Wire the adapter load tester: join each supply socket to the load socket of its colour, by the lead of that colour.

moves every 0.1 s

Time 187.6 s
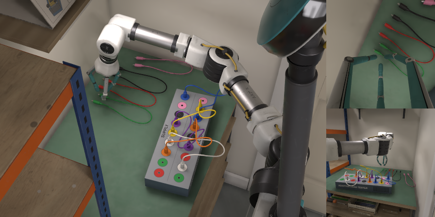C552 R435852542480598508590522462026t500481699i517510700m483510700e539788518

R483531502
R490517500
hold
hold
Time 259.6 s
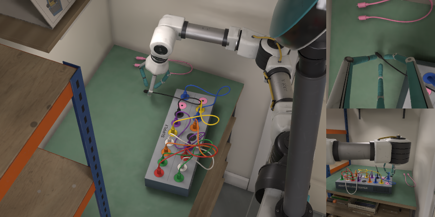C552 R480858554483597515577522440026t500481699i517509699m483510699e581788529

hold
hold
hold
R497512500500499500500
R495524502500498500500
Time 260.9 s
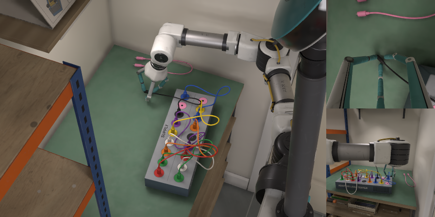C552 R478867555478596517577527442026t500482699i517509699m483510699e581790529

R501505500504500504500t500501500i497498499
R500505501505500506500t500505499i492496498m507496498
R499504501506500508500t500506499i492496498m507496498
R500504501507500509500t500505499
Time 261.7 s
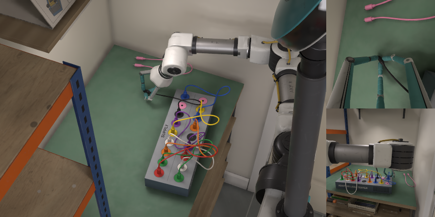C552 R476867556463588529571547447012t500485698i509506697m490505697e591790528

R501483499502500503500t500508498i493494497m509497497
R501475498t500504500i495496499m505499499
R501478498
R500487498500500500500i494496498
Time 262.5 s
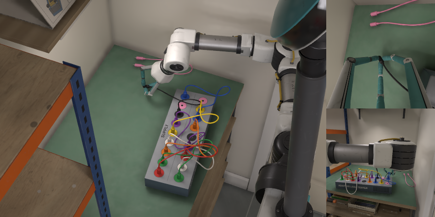C552 R476860557461587531569550448010t500487698i510506698m491505697e594789528

R505470491499500500500t500510496i486491494m513494495
R508447487495502498500
R510433483491504495500i486491494e493484501
R513426477485507491500i485491494m513495495e485483501
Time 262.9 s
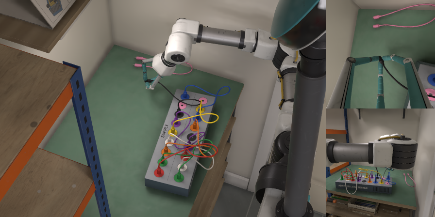C552 R478846553463589527569546444009t500489698i510505698m492505697e594787528

R518430469480509488500t500510496i483490493m514494494e478482502
R527447457476511485500t500512496i481489492m517492493
R534466447475513483500t500514495i478488490m519491491
R538482440475513481500i478487490m520491491
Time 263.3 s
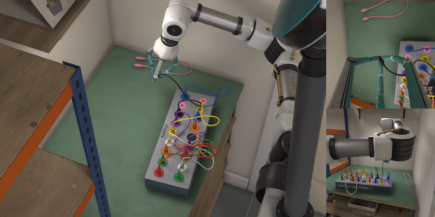C552 R488827539480598506566518427008t500489697i509506698m492504697e588781529

R540491437475514481500
R541497435476513480500
R541502435478513480500
R542507435481511481500
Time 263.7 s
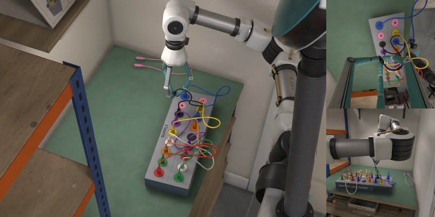C552 R503825515501598480553483417008t500489697i510505698m493504697e587782529

R540515438484510483500
R532529450489506488500
R523541465t500516494i477487490m519489491
R512542481
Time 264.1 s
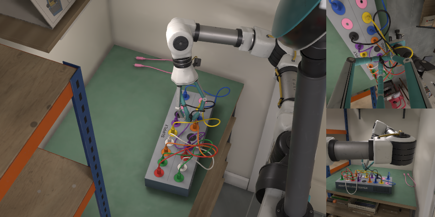C552 R515833497514593466542464417007t500489697i510505698m493504697e592785528

R506535491
R502521496
hold
hold
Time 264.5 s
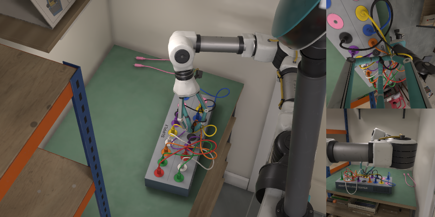C552 R517842495514593465542463417007t500489697i509506698m492504697e594787528

hold
hold
hold
hold
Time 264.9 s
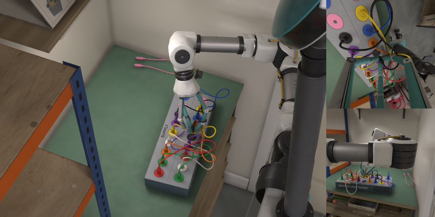C552 R517842495514593465542463417007t500489697i509506698m492504697e595787528

hold
R499508500499500499500
R499516501497500498500e498502500
R499519501e499502500
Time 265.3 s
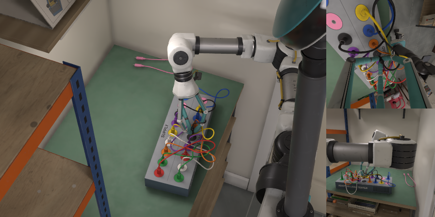C552 R516846495515592463541460418007t500489697i509506698m492504697e594788528

R500516500e500501500
R500513499
R500511500
R500507500
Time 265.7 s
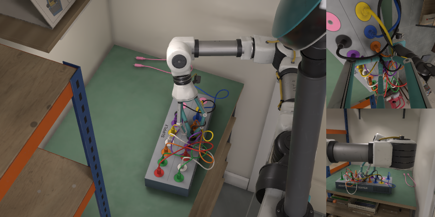C552 R516850495516591463541460418007t500491697i509507698m492505697e594788528

hold
hold
hold
hold
R500501499t500510497i484489493m514491495
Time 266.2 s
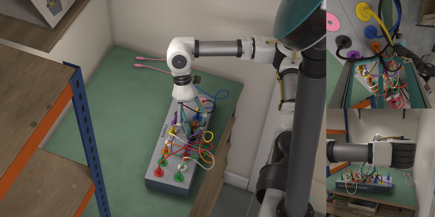C552 R516850495516591462541460418007t500491697i509507698m492505697e594788528

R500499499t500508498i487490495m511493496
R501498498503500501500t500504499i491493496m507496497
R502498497505500502500t500497501i500498500m499501501
R503497495511500504500t500492502i506502501m493504502
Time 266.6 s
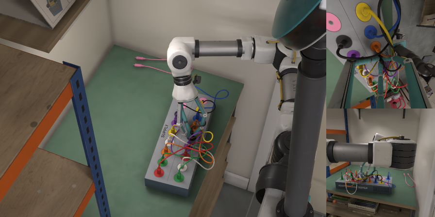C552 R516850495515592465541462417010t500489698i510507698m491505697e594788528

R504496494516500506500t500492502i507502501m493504502
R504491492521500509500t500494501i507503501m494503501
R504488491524500510500t500498500i505502501m498501500
R503484491521500509500i503502501
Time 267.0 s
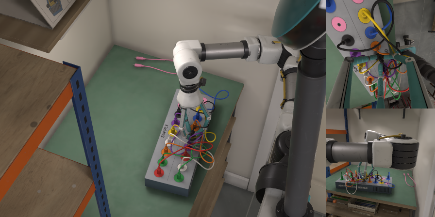C552 R517849495508598482544481412025t500481699i516509699m484509699e598786528

R503484493516500506500t500501500
R502488496
R501493498
R501497499501500500500i500501500
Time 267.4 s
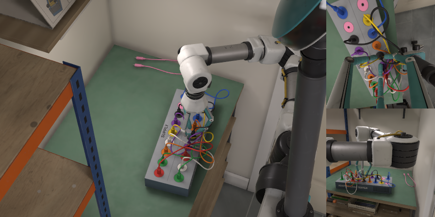C552 R517845494500600500544500410025t500482699i518509700m484509699e598785528

hold
Ri499501500
hold
Ri499501500
R500499498500498500500
R500500498500490500500
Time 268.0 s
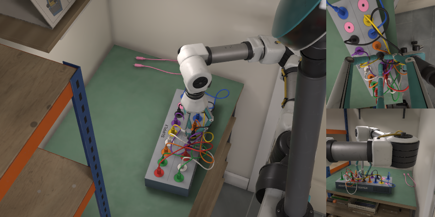C552 R517845494500600501546500411024t500482699i516510700m484509699e598785528

R500502498500480500500
R500503499500468500500
R501504499500460500500i500499500
R501505499500455500500
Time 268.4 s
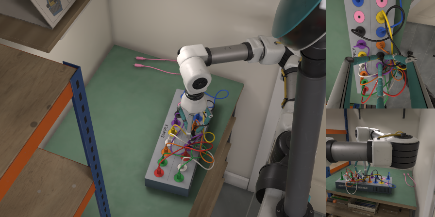C552 R517846494500600500576500435025t500482699i516510700m483508699e598785528

R501507499500456500500m501501501
R501510499500468500500m502503501
R501514500500482500500
R502515500m504507501
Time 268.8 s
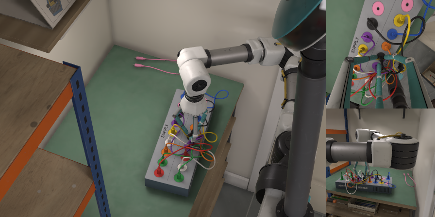C552 R517849494500600500594500465024t500482699i516510700m482505699e598786527

R502514500501498500500m504508501
R503510496m504508501
R503507491i500499500m504508501
R504505488m503507501
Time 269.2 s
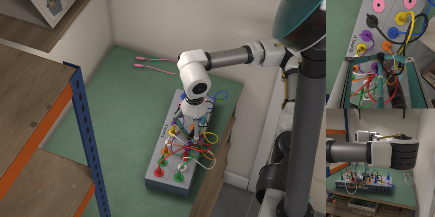C552 R517851493500600500594500466023t500482699i516509700m486507699e599787527

R504504487
R503502490m499502500
Rm496501501
R501494496m494501501
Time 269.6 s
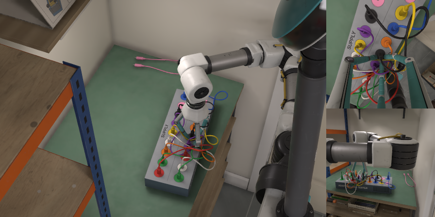C552 R518852491500600500594500466022t500482699i516509700m489511699e598787528

R500488498m493501501
R499484504m494501501
R498483511m498499500
R498484512m501498500
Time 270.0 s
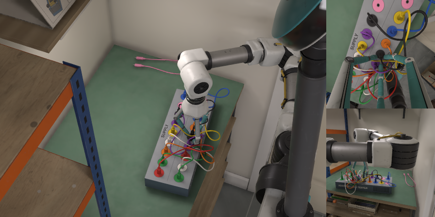C552 R518847493500600500594500466025t500482699i516509700m482511700e598786528

R499486509e504496499
Re503496499
R500495501
hold
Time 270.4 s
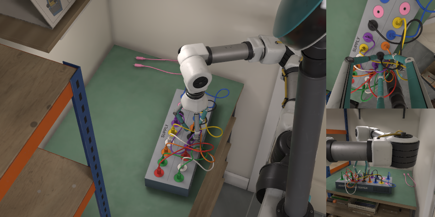C552 R517845495500600501594500466024t500482699i516509700m483510700e598785527

Rm501499500
hold
R501498498m502499499
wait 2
R502493499
R503488499t500502500i497499500m502499500
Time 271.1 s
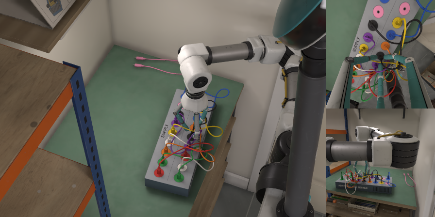C552 R517844495500600501594500466023t500482699i516509700m484509699e598785527

Rt500505500i495498500m504498500
R501493498i496497500
Rt500505500i496497500m504497500
Rt500501500i499499500m501499500
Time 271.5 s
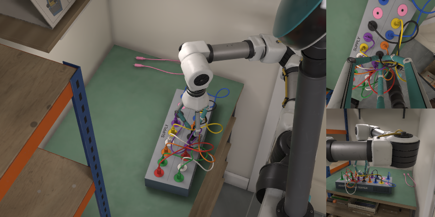C552 R518842495500600501594500466014t500487699i511506700m487507700e598785527

Rt500505499i493497498m507496498
Rt500502500i499500500m503499500
R501501499t500503499i497498499m505498498
R500503499t500507497i492495497m509495496
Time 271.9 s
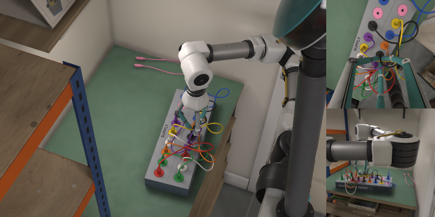C552 R518842495500600501594500466008t500490699i507504699m490506700e598785527

R500505499t500511496i487492494m514491494
R500505499t500509497m513492495
R498507499t500507498i490495496m510494496
R496508499t500504499i494497498m507496498
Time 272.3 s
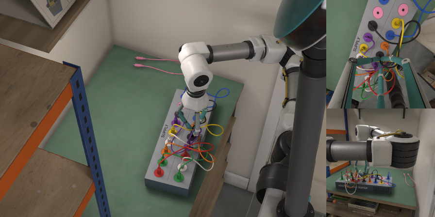C552 R518843495500600501594500466003t500492698i506503698m492505698e598785527

R496511499
R497514499
R499517499t500505499i493496498m508495498
R500517499t500506498i491495497m508494497
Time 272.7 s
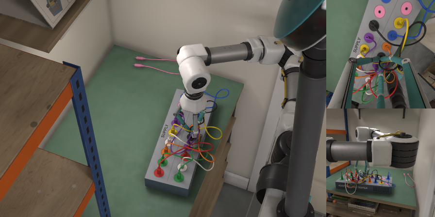C552 R516846495500600501594500466003t500492698i505502697m492505698e597785528

R501515499t500508498i491496498m510494497
R501514500t500505499i495498499m506496498
hold
hold
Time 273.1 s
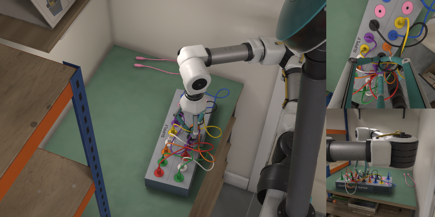C552 R516846495499600501594501466003t500492698i505502696m492505697e598786528

hold
R503509500
R504506501
R505506501
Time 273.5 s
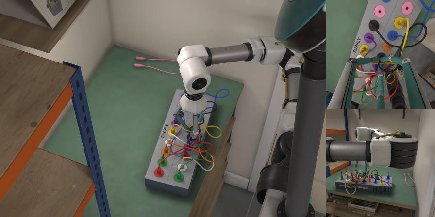C552 R516846495499600501594501466003t500492698i505502696m492505697e598786527

R505507501
R504510500
R503510499i494497498m507495498
R502511499t500506498i493497498m508495498
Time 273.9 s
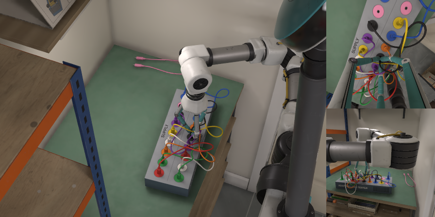C552 R517847495499600501594501466002t500492698i505502697m492506697e599786527

Rt500504499i495497499m506495499
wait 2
R501512499
R501514499
hold
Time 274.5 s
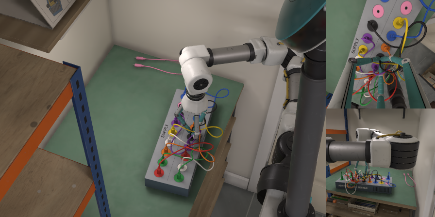C552 R517847495499600501594501466003t500492698i505502697m492506697e599786527

hold
R501505500i495498499m506495499
R501496500t500501500i499500500m502497500
R501491499t500494501i506504502m496501501
R501487499t500494501i508505502m496501501
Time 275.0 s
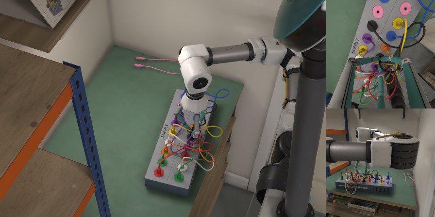C552 R517846496500600500594500466006t500490698i506503697m490506698e599786527

R501478498t500489501i513508502m491504501
R501471498t500487500i516509501m486508501
R501466498t500484500i520512500m482511500
R501464498t500484500i522513499m479512499
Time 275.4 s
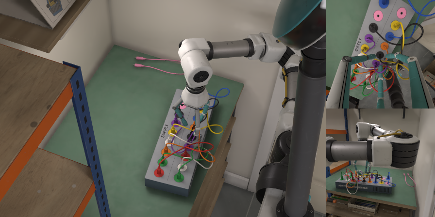C552 R517838496500600501594500466044t500473699i525515699m475515700e598784528

R501464498t500488501i515508500m482510499e495491501
R500466498t500494500i503501500m488506499
R500471498t500498500i496498501m501499501
R501478498i495498500m507496501
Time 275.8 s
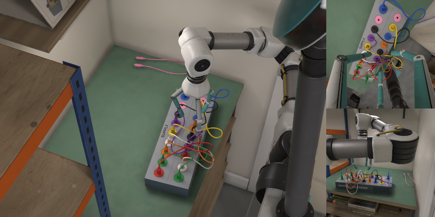C552 R517826496500600501594500466073t500461700i536521699m458524699e595781528

R501487498i497499500m508496501
R500493499
Rm502499500
hold
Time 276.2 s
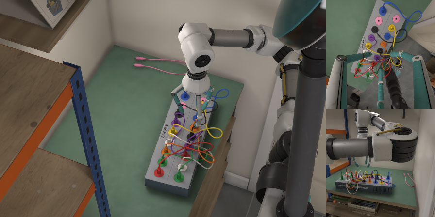C552 R517823496500600500594500466066t500461700i534520699m466520700e594781528

hold
hold
hold
R500500498
R500500499
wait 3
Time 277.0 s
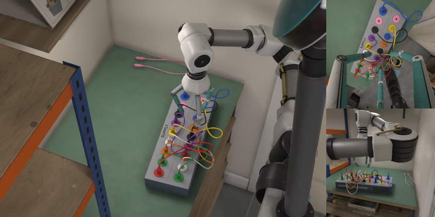C552 R517823496500600500594500466066t500461700i534520699m466520700e594781528

R495499509t500503500i498498500m503498500
R489499522t500508500i493496500m507496500
R480499540501500502500t500512500i490494500m511494500
R474499553501500503500t500512500i490494500m511494500
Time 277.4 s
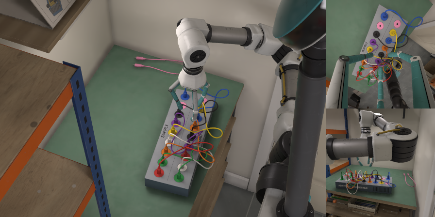C552 R514823502500600500594500466049t500470700i527516699m473516700e593781528

R470499561502501504500t500511500i490494500m511494500
R469499563502501504500t500504499i495497499m505497499
R469499564503501504500t500501500i499500500m501499500
R469499563503501505500t500501500i499500500m501499500e486496501
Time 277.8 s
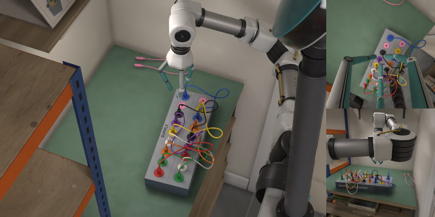C552 R503823525496600501593505465030t500479699i519511699m482511699e589781528

R469499564503501505500t500505499i494497499m506496499
R468499563503501506500t500501500i499499500m502499500
R468499564503501506500t500502500i499499500m502499500
R468500563504501506500t500499501i501500501m498501501
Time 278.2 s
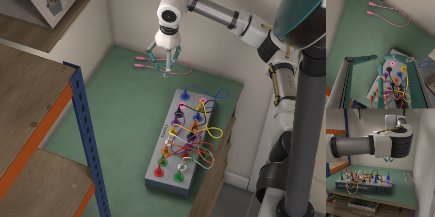C552 R491824547490599503593510464024t500482699i516510699m485509699e582780529

R469504563504501506500
R470511561504501505500
R472525556503501505500
R475538549503501505500
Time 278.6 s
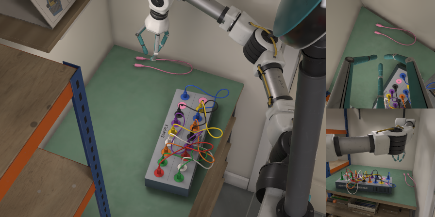C552 R480828569485599506592516463025t500481700i517509700m484509700e570779528

R479550542503501505500
R482556536503501504500
R485555531503500503500
R487550525502500503500
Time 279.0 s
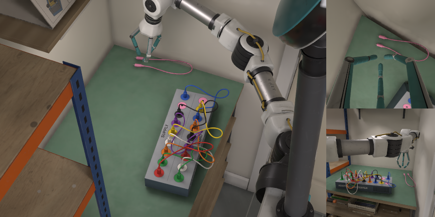C552 R473846584481598508590521463025t500481700i517509700m484509700e561786527

R490538519
R493527513
R496514507
hold
